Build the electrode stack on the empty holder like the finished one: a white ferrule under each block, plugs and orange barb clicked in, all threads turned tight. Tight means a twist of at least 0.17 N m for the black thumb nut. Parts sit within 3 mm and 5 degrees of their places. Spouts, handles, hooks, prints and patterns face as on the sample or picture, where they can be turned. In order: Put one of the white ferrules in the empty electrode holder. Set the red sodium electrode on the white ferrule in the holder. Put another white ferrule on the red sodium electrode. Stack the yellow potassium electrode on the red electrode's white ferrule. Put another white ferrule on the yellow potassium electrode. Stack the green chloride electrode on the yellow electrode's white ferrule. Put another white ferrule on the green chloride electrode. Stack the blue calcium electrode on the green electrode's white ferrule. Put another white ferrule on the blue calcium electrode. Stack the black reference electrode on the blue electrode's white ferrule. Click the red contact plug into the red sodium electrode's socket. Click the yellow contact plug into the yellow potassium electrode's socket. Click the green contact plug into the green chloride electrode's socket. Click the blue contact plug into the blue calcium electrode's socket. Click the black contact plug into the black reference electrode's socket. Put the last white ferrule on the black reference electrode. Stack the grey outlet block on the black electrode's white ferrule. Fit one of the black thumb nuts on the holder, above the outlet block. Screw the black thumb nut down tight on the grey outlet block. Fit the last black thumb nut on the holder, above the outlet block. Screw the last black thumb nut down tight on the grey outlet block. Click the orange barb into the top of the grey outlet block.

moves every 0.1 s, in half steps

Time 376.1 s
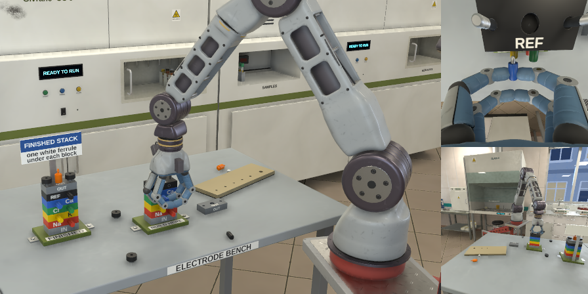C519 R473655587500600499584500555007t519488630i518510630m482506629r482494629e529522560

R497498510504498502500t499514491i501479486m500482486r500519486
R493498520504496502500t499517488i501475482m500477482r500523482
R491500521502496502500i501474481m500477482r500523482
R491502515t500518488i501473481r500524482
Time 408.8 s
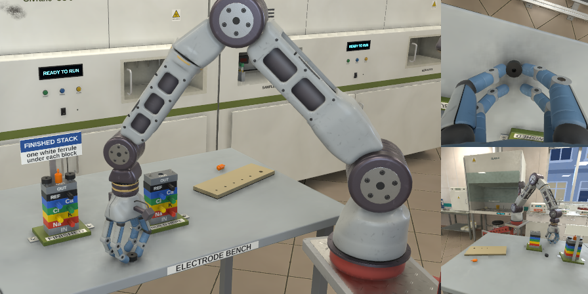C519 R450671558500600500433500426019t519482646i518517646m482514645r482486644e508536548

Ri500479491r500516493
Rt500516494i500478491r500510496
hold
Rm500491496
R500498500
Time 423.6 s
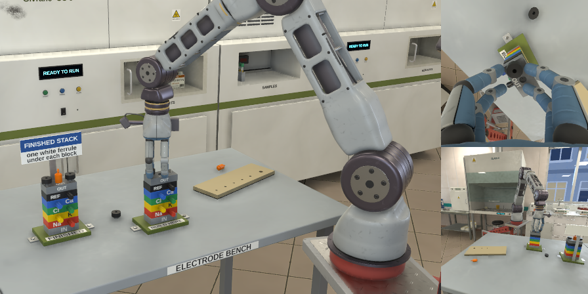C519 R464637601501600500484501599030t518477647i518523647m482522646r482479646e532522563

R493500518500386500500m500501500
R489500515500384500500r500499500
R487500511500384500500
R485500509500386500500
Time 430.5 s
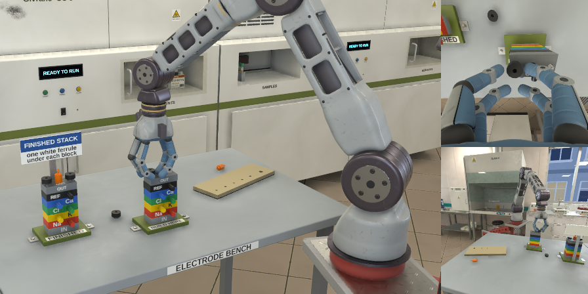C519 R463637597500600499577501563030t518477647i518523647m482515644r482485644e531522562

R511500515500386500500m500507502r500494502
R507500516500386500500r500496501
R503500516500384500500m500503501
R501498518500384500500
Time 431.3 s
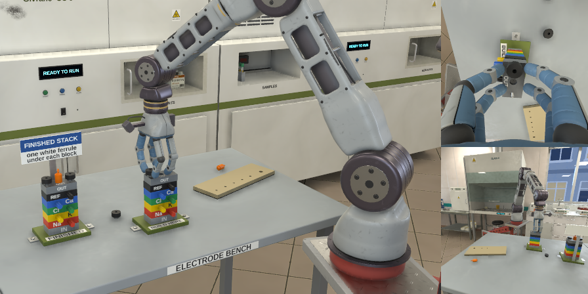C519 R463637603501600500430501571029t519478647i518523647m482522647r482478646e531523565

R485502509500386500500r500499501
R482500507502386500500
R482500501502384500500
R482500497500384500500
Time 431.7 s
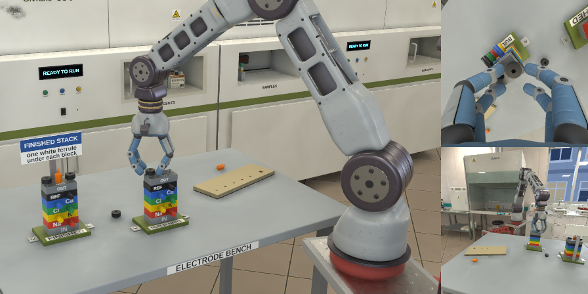C519 R460637605501600501400501496029t519478647i518523647m482522647r482477647e528525565

R484500495500384500500
R484500493500386500500
R487500489500386500500
R489500485500386500500
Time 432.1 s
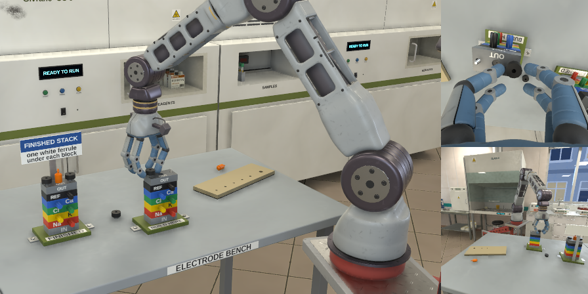C519 R456637603500600501436501423029t519478647i518523647m482522647r482477647e527525565

R491498483500384500500
R495500482500384500500
R499500482500386500500
R503500482500386500500
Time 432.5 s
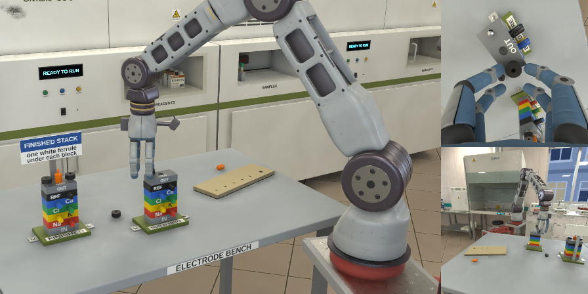C519 R455637600500600501514501401029t519478647i518523647m482522647r482477647e527525563

R507500482500384500500
R509500485500392500500
R506500492500432500500
R502502498500474500500
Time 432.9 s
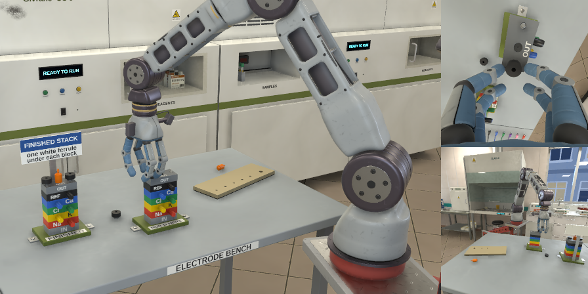C519 R457637597499600500575500434029t519478647i518523647m482522647r482477647e528524562

hold
R500500500
Rt500502500i500497500m500498500r500503500
Rt500505500i500494500m500495500r500506500
Rt500505500r500506500
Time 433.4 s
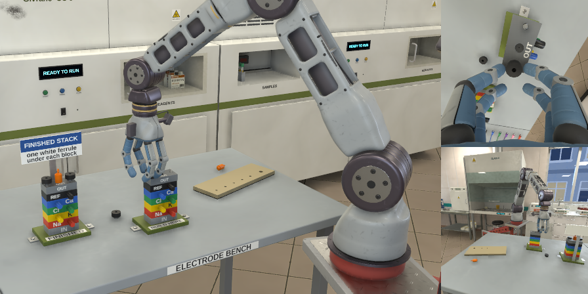C519 R457637597499600500576500435025t519480647i518520647m482520647r482480647e528524562

Rt500504500i500495500m500495500
R500500500500502500500t500504498i500494497m500495498r500506497
R500500500500504500500t500509496i500486494m500489495r500512494
R500500502500514500500t500513494i500480491m500484492r500517492
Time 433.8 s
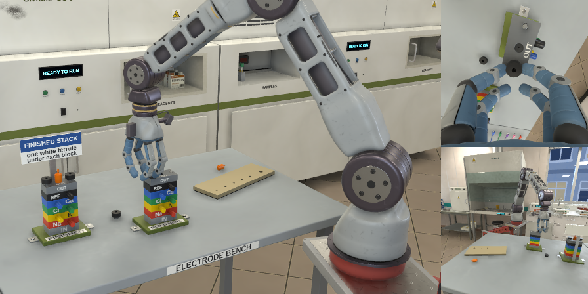C519 R457637597499600500575500434019t519482646i518517646m482513645r482488644e528524562

R496500508500554500500i500481492m500487494
R491498513500596500500t500514495i500481492m500491497r500509497
R493498518500618500500
R497498518500622500500
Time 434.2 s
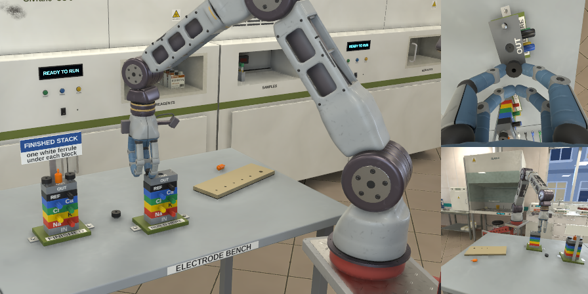C519 R455637599499600500527501404018t518483646i518517646m482507642r482495642e527525563

R501498518500624500500
R505498518500624500500
R511498517500624500500t500513495i500482493m500494497r500506497
R513500513500624500500i500483494
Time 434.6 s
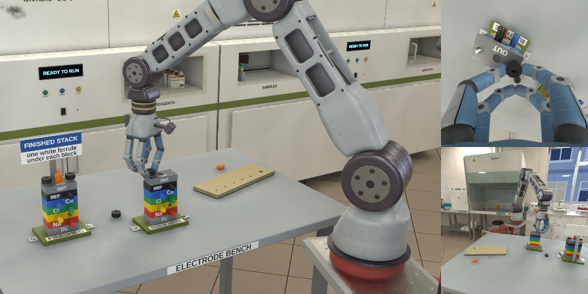C519 R456637603500600501442501419018t518483646i518517646m482507643r482495642e527525565

R517500509498624500500t500512495i500484494m500495498r500505498
R518500507498622500500
R520500503500622500500m500496498r500504498
R520500497500624500500t501511496i500485494
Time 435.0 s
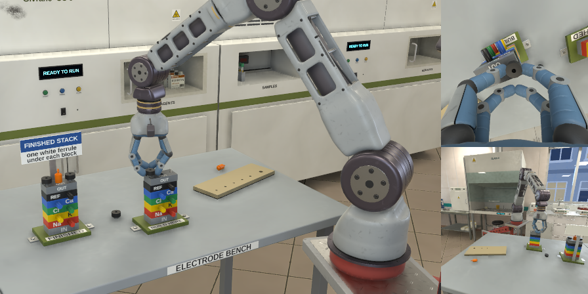C519 R460637605500600501400500494018t518483646i518517646m482507643r482495643e528525566

R518500493498624500500r500503498
R517500489498624500500
R515500485500624500500r500504498
R511500483500624500500t500512495i499484493m500495498r500505498
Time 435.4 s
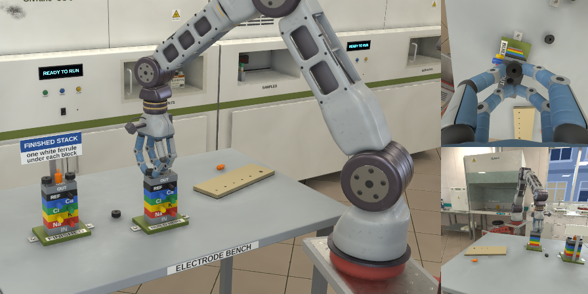C519 R463637604501600500433500574018t518483646i518517646m482507643r482494642e531523565

R507500480500622500500i499483493m500494498r500506498
R503500478500622500500
R499500478500624500500t500513495i499482493m500494497r500506497
R495500480498624500500t501512495i499482493m500494497r500506497
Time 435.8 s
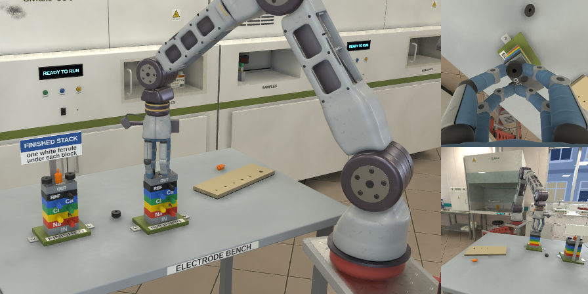C519 R465637600501600500504500600018t518483646i518517646m482507643r482494643e532522563

R489500481498622502500
R487500483500622500500t500511496i499483494m500495498r500505498
R483498487500624500500
R481500491500624500500
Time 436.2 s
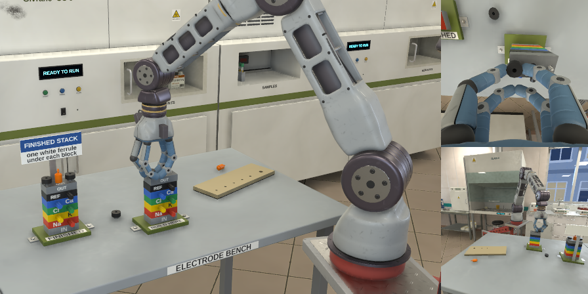C519 R462637596500600499587501550018t518484646i518518647m482507643r482494643e531522562

R480500495500622500500
R482500499500614500500t501510496i499484494m500496498r500504498
R488500501500574500500t501509497i499485495m500498499r500503499
R496500500500530500500i499486495r500502499
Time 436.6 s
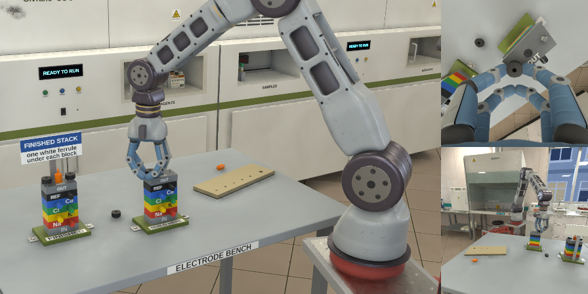C519 R459637596499600500597500477018t519483646i518518647m482507643r482494643e529523561

Rt500508497i499486495m500498499r500501499
Ri499487496m500499500r500501500
Rt500506498i499491497r500501500
Rt500502499i500497499m500499500r500501500
Rt500499500i500501500m500500499r500500499
R500500500m500501500
R502500500500494500500i500501500r500499500
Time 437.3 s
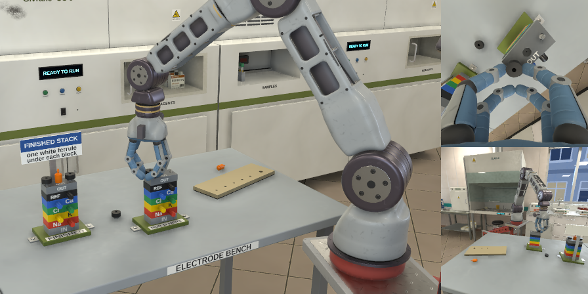C519 R459637596499600500597501475022t519481647i518519647m482508643r482493643e529523561

R508500500500454500500t500499500i500501500m500501500r500498500
R514500501500412500500t500497500i500503500m500503500r500497501
R518500501500390500500t500495500i500505500m500509502r500491502
R518500505500384500500i500504500m500510503r500489503
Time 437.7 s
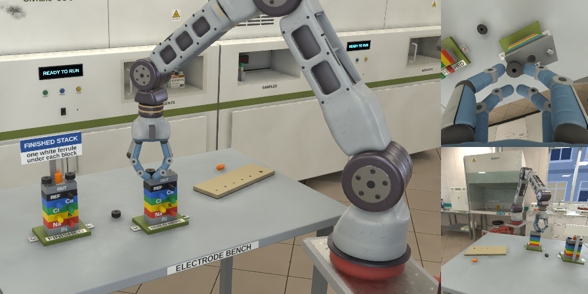C519 R461637596500600499596500526027t519478647i518521647m482512644r482490644e531522561

R515500509500384500500t500499500m500509503r500490503
R513500513500384500500m500506502r500493502
R509500515500384500500r500496501
R507500516500384500500i500499499m500503500r500497500
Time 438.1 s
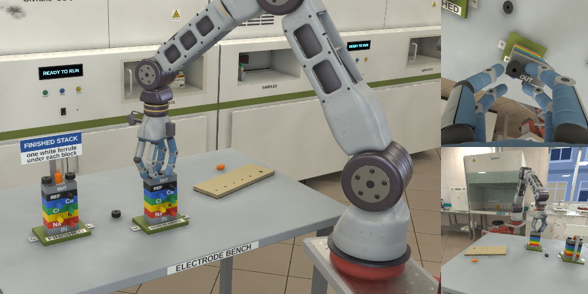C519 R464637598500600499545501590032t519477647i518524647m482521647r482479646e532522562

R503500518500384500500i500498500r500498500
R501500518500384500500
R497500518500384500500i500499500
R493500516500384500500
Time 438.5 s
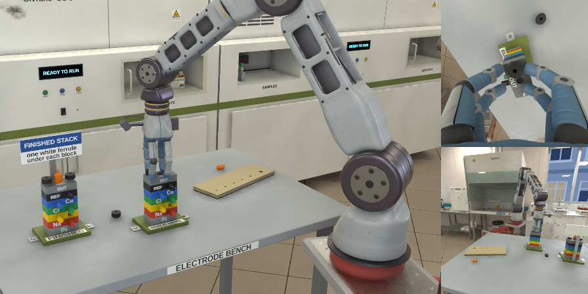C519 R464637602501600500463501593030t519477647i518523647m482523647r482478646e531522564

R489500515500384500500
R485500513500384500500
R483500509500384500500
R482500505500384500500
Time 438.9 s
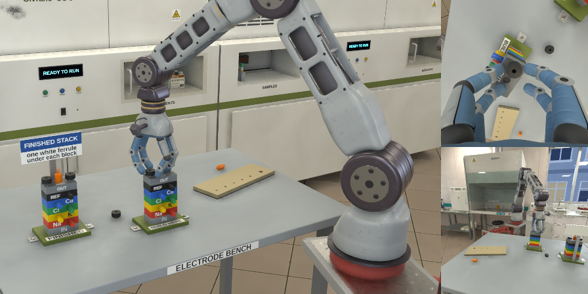C519 R461637605501600500406501535029t519477647i518522647m482523647r482478646e529524565

R484500501500384500500
R484500497500384500500
R482500495500386500500
R483500491500386500500
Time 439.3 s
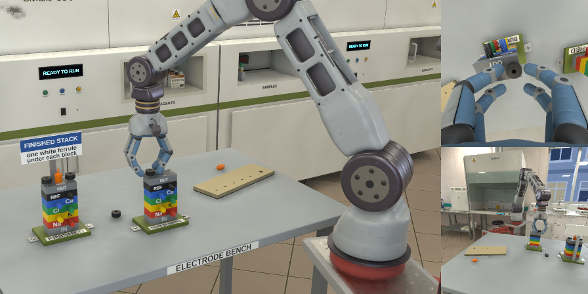C519 R458637604501600501411501454029t519477647i518522647m482523647r482478646e527525565

R487500487500384500500
R489500485500384500500
R493500484500384500500
R497500482500384502500
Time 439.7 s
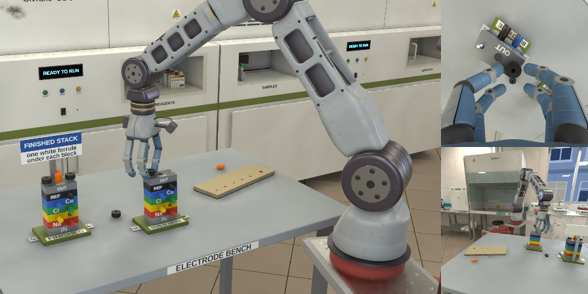C519 R455637601500600501475501403029t519477647i518522647m482523647r482478646e526526564

R501500482500384502500
R503500482500384500500
R507500484500384500500
R509500487500392500500
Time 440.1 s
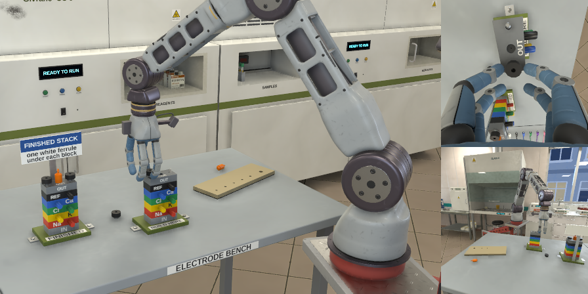C519 R456637598499600500556500417029t519477647i518522647m482523647r482478646e527524562

R506500492500432500500
R502500496500474500500
hold
hold
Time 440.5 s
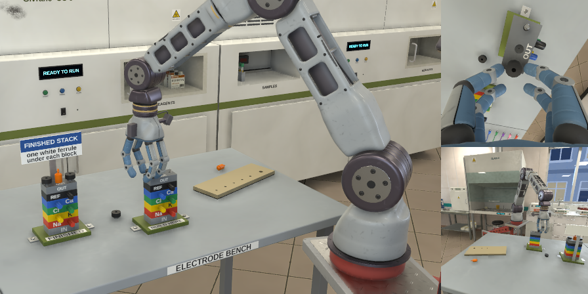C519 R457637597499600500578500438029t519477647i518522647m482523647r482478646e528524562

Rt500502500i500498500m500498500r500501500
Rt500506500i500495500m500495500r500505500
Ri500492500m500492500r500508500
R500500500500502500500t500506500i500495500m500495500r500505500
R500500500500504500500t500500499i500500499m500495500r500505500
